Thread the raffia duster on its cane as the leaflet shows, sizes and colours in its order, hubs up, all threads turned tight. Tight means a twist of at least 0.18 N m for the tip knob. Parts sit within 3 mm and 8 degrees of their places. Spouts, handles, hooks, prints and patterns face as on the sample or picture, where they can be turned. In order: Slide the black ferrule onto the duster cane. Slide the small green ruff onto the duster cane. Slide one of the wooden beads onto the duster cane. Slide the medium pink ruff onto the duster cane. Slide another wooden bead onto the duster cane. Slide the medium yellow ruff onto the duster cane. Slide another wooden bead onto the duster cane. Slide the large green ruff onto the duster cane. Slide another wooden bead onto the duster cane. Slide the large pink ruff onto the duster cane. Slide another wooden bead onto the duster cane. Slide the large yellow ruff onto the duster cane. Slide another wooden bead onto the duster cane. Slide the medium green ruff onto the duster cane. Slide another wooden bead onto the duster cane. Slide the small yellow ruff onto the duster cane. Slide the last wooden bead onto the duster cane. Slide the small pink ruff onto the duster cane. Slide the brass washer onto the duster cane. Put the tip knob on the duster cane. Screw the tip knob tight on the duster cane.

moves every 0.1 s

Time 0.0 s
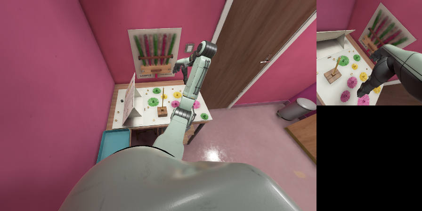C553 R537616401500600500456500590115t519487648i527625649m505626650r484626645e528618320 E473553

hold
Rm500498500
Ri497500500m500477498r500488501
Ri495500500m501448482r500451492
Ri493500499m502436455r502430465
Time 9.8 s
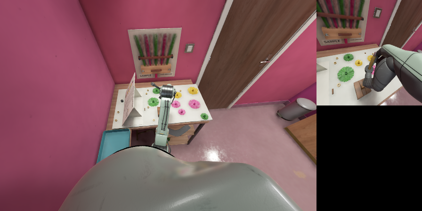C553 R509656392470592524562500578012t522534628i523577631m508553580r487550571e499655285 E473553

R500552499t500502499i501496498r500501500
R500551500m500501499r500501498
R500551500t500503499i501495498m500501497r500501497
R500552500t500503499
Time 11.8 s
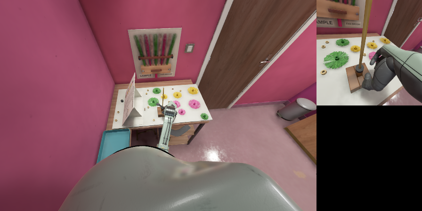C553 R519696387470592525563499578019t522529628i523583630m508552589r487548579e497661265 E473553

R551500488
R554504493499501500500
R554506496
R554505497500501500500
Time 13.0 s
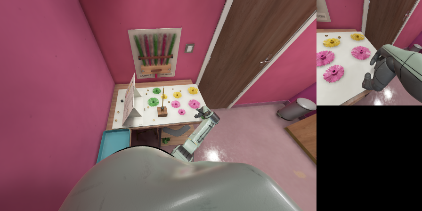C553 R591703379470592525565500576019t522530628i523583630m508552589r487548580e527651279 E473553

R548508497
R540512498
R532516499500501499500
R519520502
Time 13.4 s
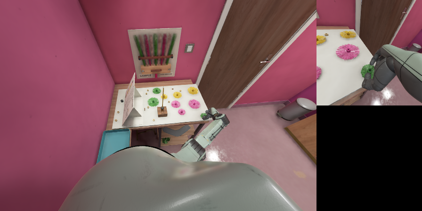C553 R607709378470592526565500576019t522530628i523583630m508552589r487548580e541641284 E473553

R508520503
R502512503
hold
hold
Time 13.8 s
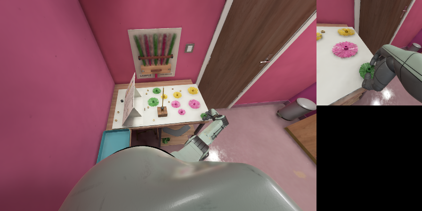C553 R609713379471592526565500576019t522530628i523583630m508552589r487548580e545637287 E473553

hold
R499500500
hold
R501504502
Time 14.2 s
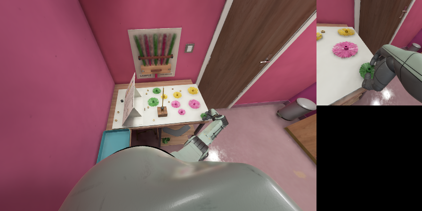C553 R609714379471592526565500576019t522530628i523583630m508552589r487548580e545637287 E473553

R504508505
R504510505t500504500i501496500
R502511502t500507500i501493500
R500507500t500510500i501490500
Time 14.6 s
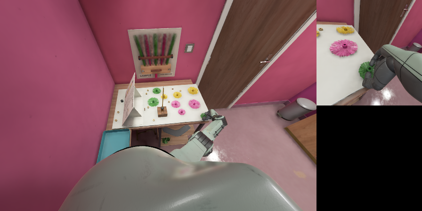C553 R610718380471592526565500576011t523534628i524578630m508552589r487548580e549632290 E473553

Rt500500499i500499500
R499501499t500501499i500499499m500500497r500501497
Rt500501498i500498498m500500496r500500496
R500501500t500502500
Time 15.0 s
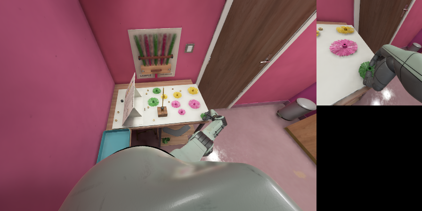C553 R610718380471592526565500576007t523537627i524575629m508552586r487549576e549631291 E473553

Rt500503500m500500496r500500497
Rt500502500i500498500m500500496r500500497
Rt500501500i500499501m500500496r500500497
R499493500m500500497r500501497
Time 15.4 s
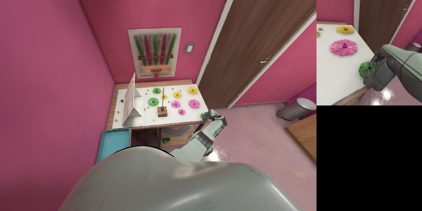C553 R610718380471592526565500576007t523538628i524574630m508552581r487549573e550631291 E473553

R498482501t500501500i500498500
R494473502500498500500t500502500
R485468502500495501500
R477466503500493501500t500503499i501497499
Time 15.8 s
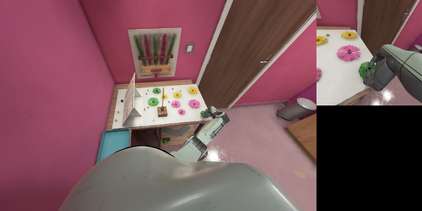C553 R607708381470592524563500578006t523538628i524574630m508552580r487550571e544638287 E473553

R469465505500491500500t500504499m500501498r500501499
R462465507500489500500i501496498r500501498
R459465507500489501500t500505498m500501497r500501497
R459464506500490501500i500495498
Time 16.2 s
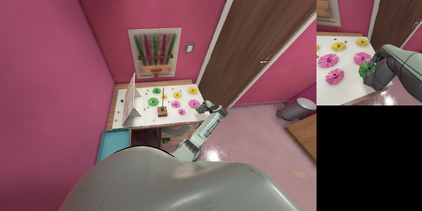C553 R589690383467592519550499587006t522539628i524574630m508554578r486551569e535644285 E473553

R459463506500491501500m500500498r500501498
R459463506500492501500t501505498
R460463505500493501500
R460462505500494502500
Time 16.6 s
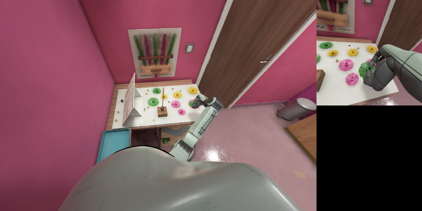C553 R573676385466593516541499591006t523539628i524574630m508554576r486552568e529647285 E473553

R460462505500495502500
R460461504499496501500
R461461504499496501500
R461461504500497501500
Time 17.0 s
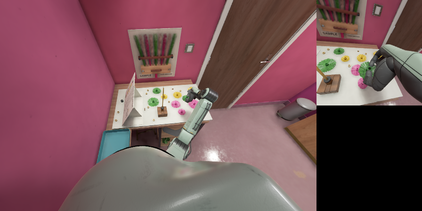C553 R554657387464592514535500594006t523539628i524574630m508554576r486552567e524648288 E473553

R461461504500497501500
R461460504500497501500
R461461504500497501500
R461461504500497501500
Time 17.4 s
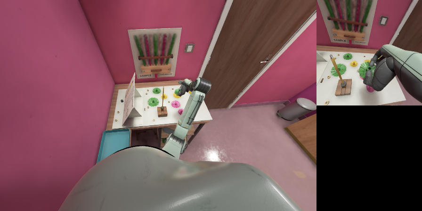C553 R536639389464592513532500595006t523539628i524574630m508554576r486552567e521646294 E473553

R460465504500497501500
R459470504499496501500
R459479504499494500500
R460486505500493500500
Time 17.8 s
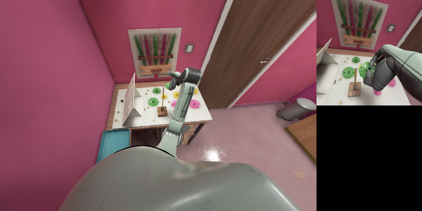C553 R518628390463592510526500597006t523539628i524574630m508554576r486552567e516642302 E473553

R465493504500494501500
R472497503500495501500t500504499
R484499502t500503499i501496498m500501499
R495500501t500502500i501497499m500500501r500500501
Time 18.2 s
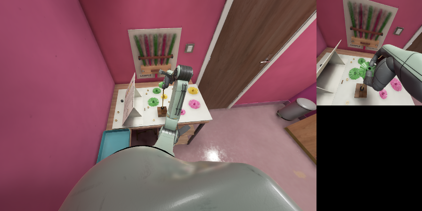C553 R508627392462592508520500598006t523539628i524574630m508554576r486552567e511642304 E473553

R500500500m500500502r500499502
Rm500499503r500499503
Rm500499503
R500505500i500498499r500499502
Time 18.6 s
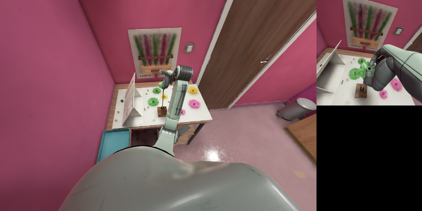C553 R508627392462592508520500598006t523538629i524574630m508553579r486551570e511642304 E473553

R500512500
R501515499
R501516499
R500522500
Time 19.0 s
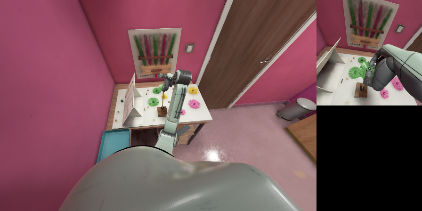C553 R508633391462592508520500598006t523538629i524574630m508553580r487550571e510644301 E473553

R499530500
R499538500
R500544500
R500547500
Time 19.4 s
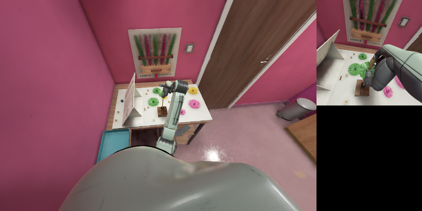C553 R508652392461592507520501598006t523538629i524574630m508553580r487550571e507650292 E473553

R500546499i500497499
R500547499t500504498i500496498m500501499r500501499
R500547500t501505498m500501498r500501498
R500547500i501495498m500501497r500501497
